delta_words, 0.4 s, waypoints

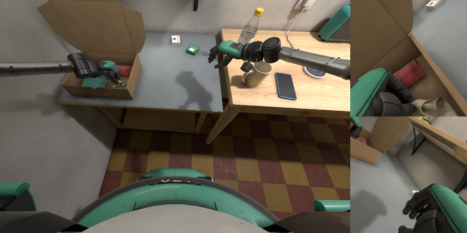R 177 427 493, -29 92 26, -68 -39 62, 20, tips 15 29 124, 21 64 125, 4 64 125, -12 65 122, -27 67 110. L -283 498 454, 1 100 5, -7 5 -100, 0, tips 11 -41 125, 19 -52 126, 3 -52 126, -12 -47 122, -27 -48 110. Base. Head 0 55. Camera 543, 0 89 46, 100 0 0

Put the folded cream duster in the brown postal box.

R right 0t500500500i500500500m500500500r500500500l500500500 L right 1 down 5 away 10 tipaway 0t507470486i501517493m501509495r500500500l500500500 B500500500
